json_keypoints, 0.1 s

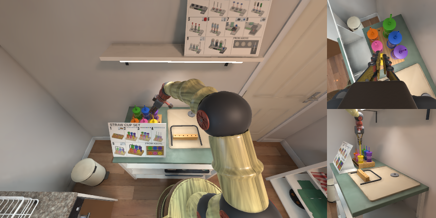R 609 282 274, 15 42 -90, 94 -34 0, 6. Base. Camera 57 194 916, 67 0 -75, 1 -100 0
{"arm": {"points": [590.7, 231.5, 381.7, 596.4, 286.3, 274.3, 621.2, 277.4, 274.3]}, "base": [0.0, 0.0, 0.000]}

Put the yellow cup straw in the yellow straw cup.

{"arm": {"points": [590.4, 230.9, 376.3, 598.8, 285.0, 269.0, 617.7, 278.3, 269.0]}, "base": [0.1, 0.2, 0.000]}
